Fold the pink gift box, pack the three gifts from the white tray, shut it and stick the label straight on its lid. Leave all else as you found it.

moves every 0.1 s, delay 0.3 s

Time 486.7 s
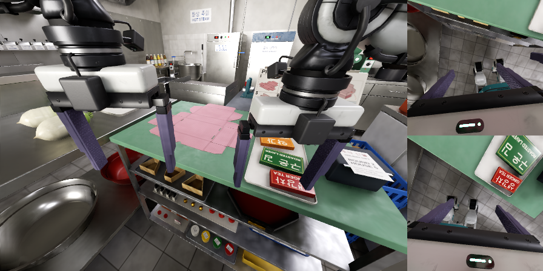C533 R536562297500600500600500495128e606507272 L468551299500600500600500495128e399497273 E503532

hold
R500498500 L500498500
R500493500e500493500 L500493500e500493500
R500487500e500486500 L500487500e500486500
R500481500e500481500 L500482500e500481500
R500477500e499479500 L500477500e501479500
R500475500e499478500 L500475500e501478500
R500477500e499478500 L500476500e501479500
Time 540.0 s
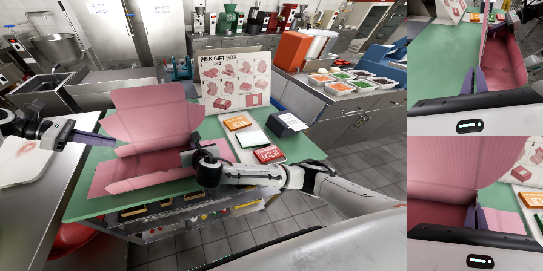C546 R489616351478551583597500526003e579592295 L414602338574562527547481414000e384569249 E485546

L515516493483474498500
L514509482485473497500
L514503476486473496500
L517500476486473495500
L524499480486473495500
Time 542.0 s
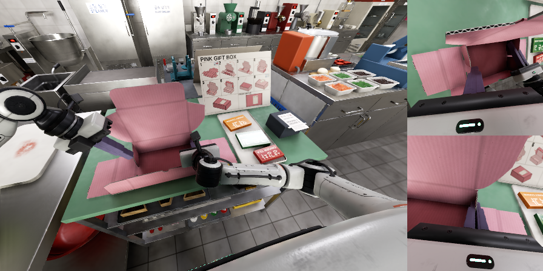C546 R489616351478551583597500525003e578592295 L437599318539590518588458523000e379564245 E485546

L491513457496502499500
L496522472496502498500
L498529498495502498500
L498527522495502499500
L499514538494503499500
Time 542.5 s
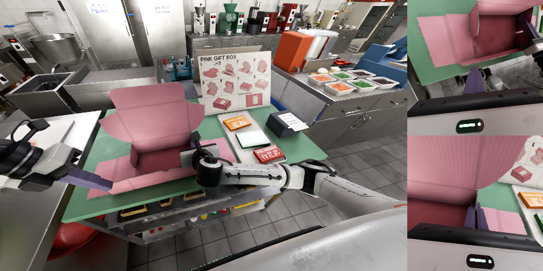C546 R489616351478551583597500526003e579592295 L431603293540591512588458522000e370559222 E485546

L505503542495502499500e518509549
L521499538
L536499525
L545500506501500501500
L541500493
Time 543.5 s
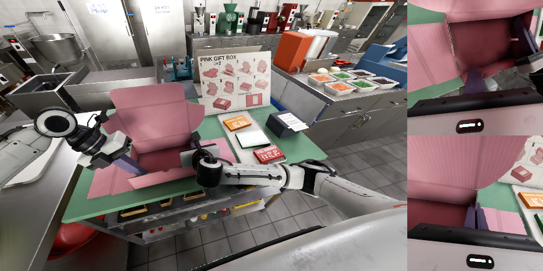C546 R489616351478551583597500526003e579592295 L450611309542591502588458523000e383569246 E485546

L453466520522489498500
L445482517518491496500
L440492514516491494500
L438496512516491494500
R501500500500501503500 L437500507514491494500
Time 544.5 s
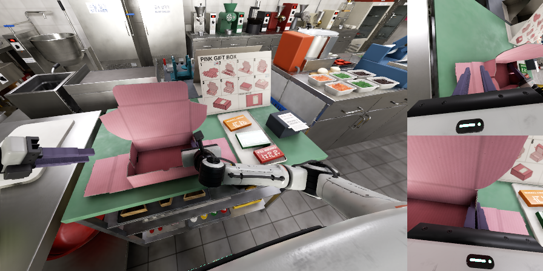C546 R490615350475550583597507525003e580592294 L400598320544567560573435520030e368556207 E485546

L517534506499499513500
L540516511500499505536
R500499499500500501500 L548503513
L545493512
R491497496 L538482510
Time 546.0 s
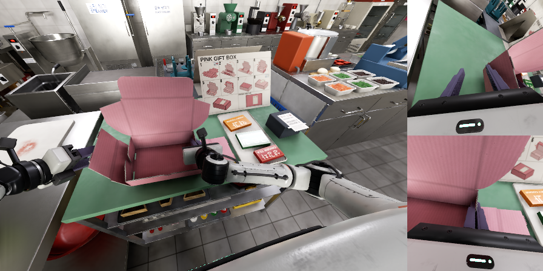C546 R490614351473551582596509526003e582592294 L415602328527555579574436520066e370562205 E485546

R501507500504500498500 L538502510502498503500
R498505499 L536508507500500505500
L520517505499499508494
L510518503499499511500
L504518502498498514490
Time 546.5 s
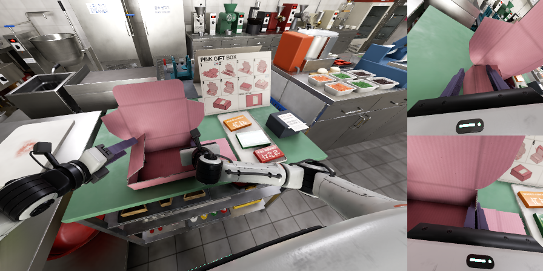C546 R490615351479553582597500525003e578592295 L433601333519547586574435519066e378580212 E485546

L503517503495500515500
L504519503492502517491
L503523502489502519500
L504527501486502520493
L502533500484502522500
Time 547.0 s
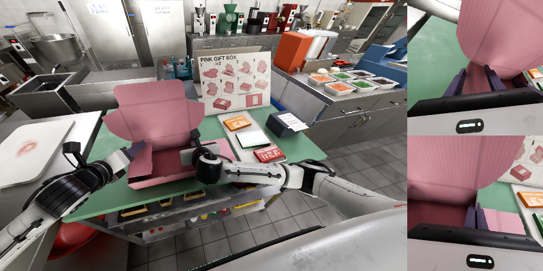C546 R490615351479553582597500524002e578592296 L436606335505551586586455522054e386590221 E485546

L500539499483502523490
L496544497482501523492
L492547496482500523479e513500524
R499503503499500500500 L499503503500500499500e499500499
L499503503501500493500e498503492
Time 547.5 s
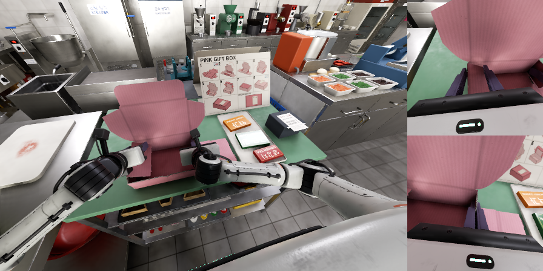C546 R490616352480553582597500524002e577593296 L436606337486558580596489525050e391590236 E485546

hold
L501508501495501504504
hold
hold
L499508499497500502500
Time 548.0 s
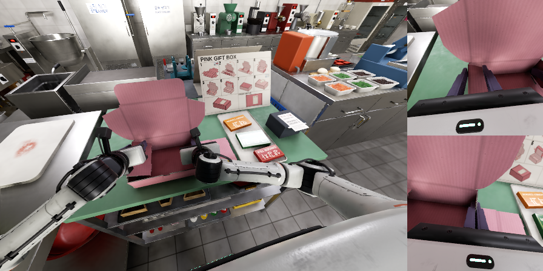C546 R490615352480553582597500524002e578592296 L436604337484557581596491526044e392590237 E485546

L499507499
hold
L500500500500500500500
hold
hold
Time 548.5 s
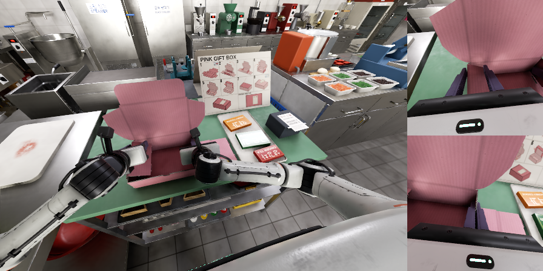C546 R490615352480553582597500524002e578592295 L437604337484558580596492525051e393590238 E485546

hold
R499504499501499500500 L499502501499500500503
R498504498 L499503501
R498505498502499501500 L500507500499501497500
R498506497 L500511499499501494500
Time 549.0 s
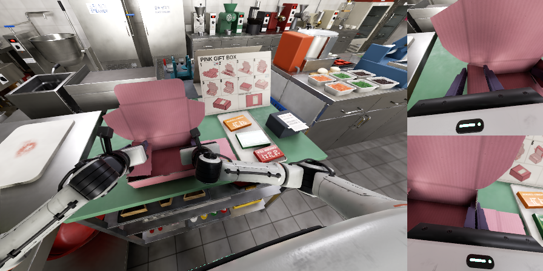C546 R490615352480553582597500524002e578592295 L437604337484557580596492525051e393590238 E485546

R498507497503500501500 L500512498499501493500
R498508497 L501511498499501493500
L502511499500501492500
R498508497503499501500 L503511499500501492500
hold
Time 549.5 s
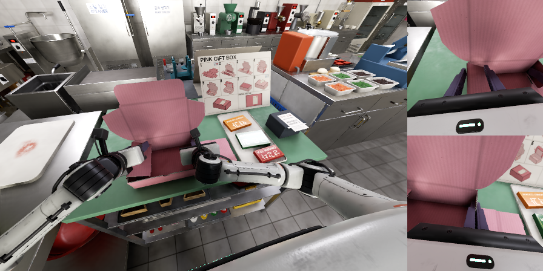C546 R490615352480553582597500524002e578593295 L437606337490558581596483524055e391591235 E485546

hold
hold
hold
R500501501500500500500
L503508499
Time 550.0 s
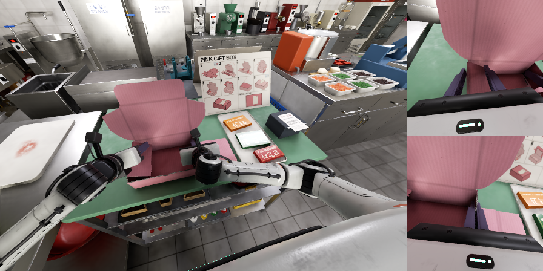C546 R490615352480553583597500524002e578593295 L437607337495557582594475523056e390591231 E485546

hold
hold
hold
L503507498498501499500
hold
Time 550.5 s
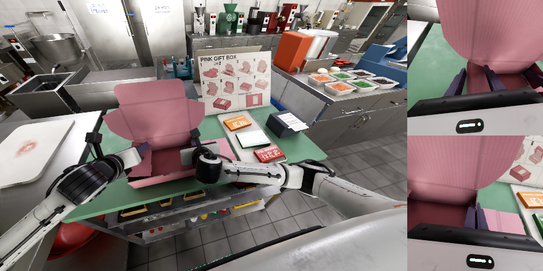C546 R490615352480553583597500524002e578593295 L437607337495557582594475524055e390591231 E485546

hold
R500500500
hold
hold
hold
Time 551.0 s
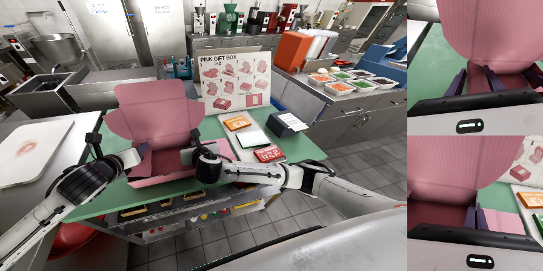C546 R490615351480553582597500524002e578593295 L437607336495557582594475524055e390591230 E485546

R499500501500500500527
hold
hold
hold
L501505499498500499507
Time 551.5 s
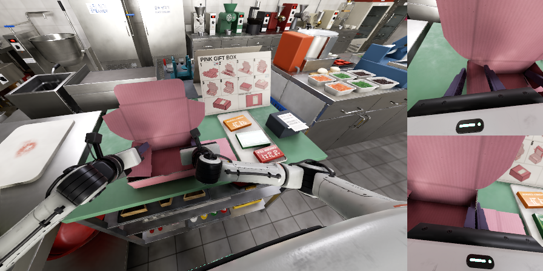C546 R490615351480553582597500524006e578593295 L437608336495557582594475523055e390591230 E485546

R500497500503499501500 L502505499500500493500
R499494498504499501500 L502504499502500486500
R500491494506500501500 L501502499503500482500
R501490491508500502500 L500500500503500483500
R502498493507500502500 L499499500502500489500
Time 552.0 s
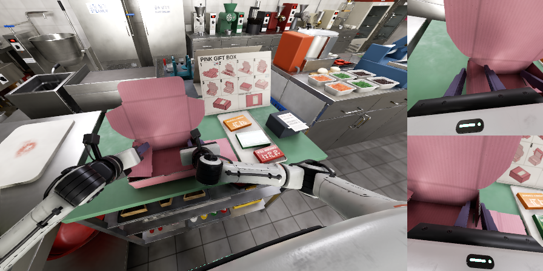C546 R490614351479551584597500525029e578593295 L437608336499557582592468523055e390591229 E485546

R501507497504500501500
R500509502502500500500 L500501500500500500497
R499509505 L500501500500500500496
R499509508 L500501501500500500509
R498508509
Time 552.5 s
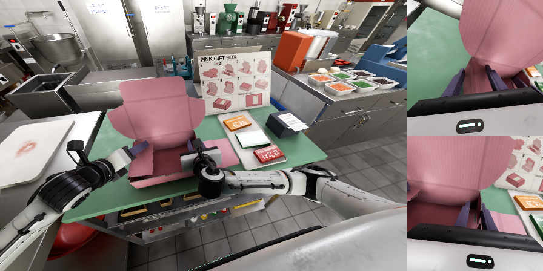C546 R490612349477541588597500525029e580595292 L438608336510553584583449522063e387591221 E485546

R498507509
R498506507
R499504505
R500504504
hold
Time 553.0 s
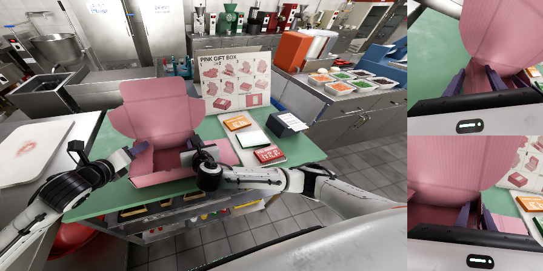C546 R489614352477543587597500525029e579594293 L438608336510552585583449522062e387591221 E485546

hold
hold
hold
hold
hold
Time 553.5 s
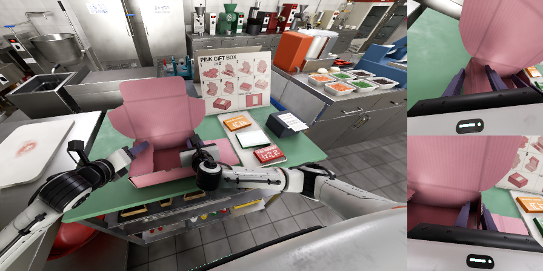C546 R489613353477543588597500525029e579594294 L438608336510552585583449522062e387591221 E485546

hold
L500501501
hold
hold
R501505503502501501471
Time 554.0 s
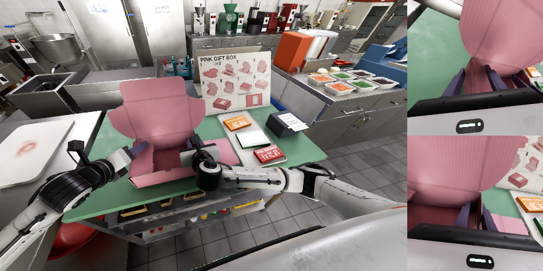C546 R489613353477543588597500525029e579594294 L438608336510552585583449522062e387591221 E485546

hold
hold
hold
hold
hold
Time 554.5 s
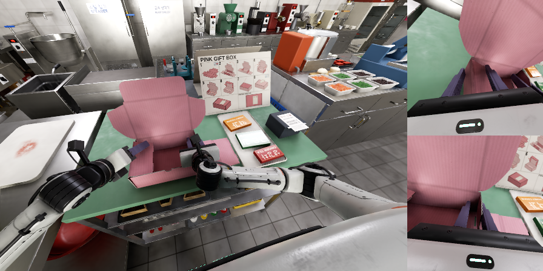C546 R489613353478543588597500525024e579594294 L438608336510552585583449522062e387591221 E485546

R495506498501498501500
R496508496500498501500
R496510494498498500500e502499500
R497513492496498500500
R497516490494498499500
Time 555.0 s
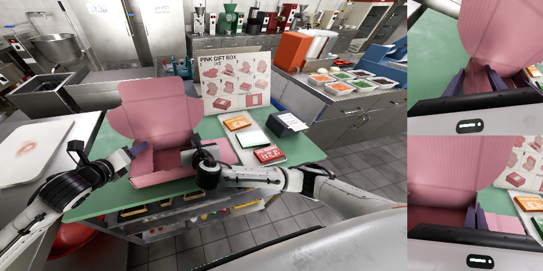C546 R490613354480543588597499523002e578594294 L437608336509553585584450522063e387591221 E485546

R497518488493498499500
R497517489493497499500
R497514491
hold
R496511493497498500500
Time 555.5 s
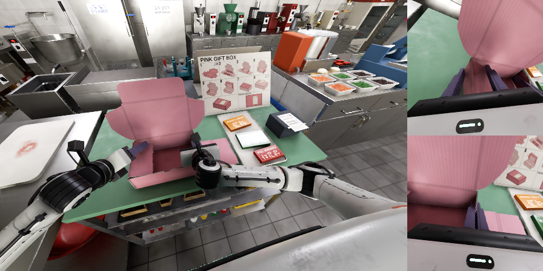C546 R491615353480546586597499522003e578594294 L437608336509553584584450522063e387591221 E485546

hold
hold
hold
R497514494
R497517494
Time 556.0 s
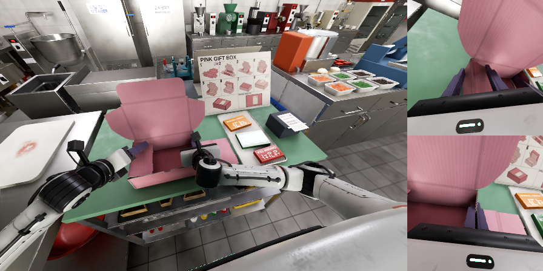C546 R491615352480548585597500523002e578593294 L437608336509553584584450522063e387591221 E485546

R498520495
R498522495
R498522494496498499500
R499523494494498499500
R499523493493498499500
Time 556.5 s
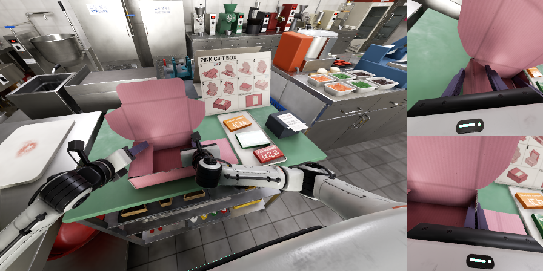C546 R491615353480548585597500523003e578594294 L437608336509552585584450522063e387591221 E485546

R499522493492498498500
R499522493491499498500
R499522492490499498500
R499522492490499498500
R499522491490499498500
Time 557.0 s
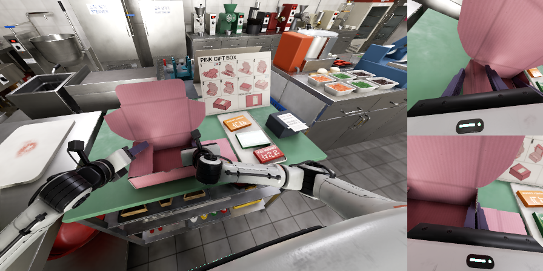C546 R491617352480554582597500524003e578593295 L437608336509552585584450522063e387591221 E485546

R499522491490499498500
R499522491491499498500
R499522491492499498500
R499522491493499498500
hold
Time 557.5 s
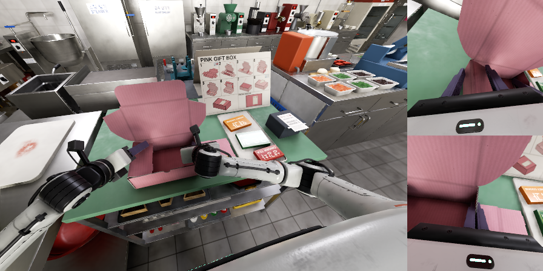C546 R491619351482562576597500523003e577593296 L437608336509553585584450522063e387591221 E485546

R499522492
hold
hold
L504506501498502506490
L505510500496502514500
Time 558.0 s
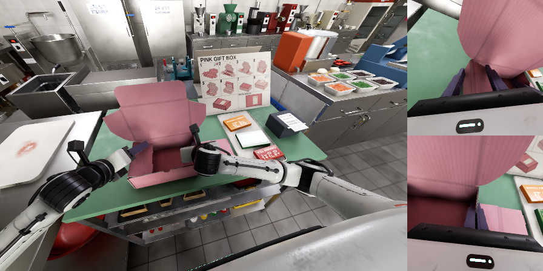C546 R491619350482564575597500523002e576592296 L437608336509553585584450522063e387591221 E485546

L504514500493502518500
L502516500491502519500
L504515501491503515494
L503513501493502511497
L503509501496502505500
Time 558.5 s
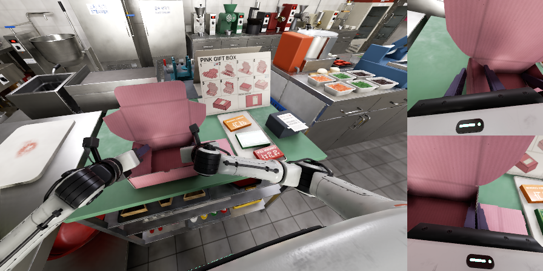C546 R491619351482564575597500523002e576593296 L437611336498559581593471524054e390592227 E485546

L503506501498501501500
hold
L502504501499500499497
hold
L502503501499501499496
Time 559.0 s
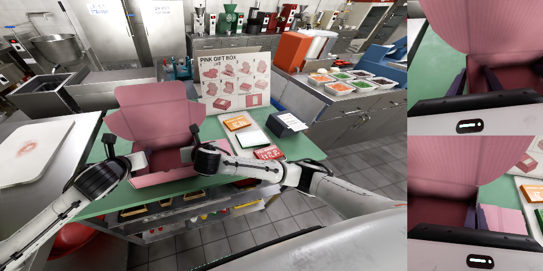C546 R491619351482564575597500523002e576593296 L437614336490563577596487524051e393592234 E485546

L502503501
hold
hold
L502506501497501504500
L501509501495501510494e506499516
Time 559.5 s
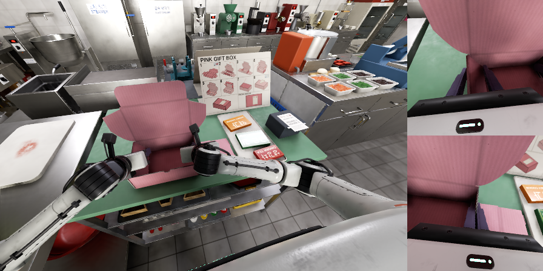C546 R491619351482564575597500523002e576593296 L437614336490564576596487524049e393592234 E485546

L499511500494501514500e508498519
L497512500493501514490
L493507499495500510490
R499522492494498499500 L496505500497500505490
L494504500499500502490
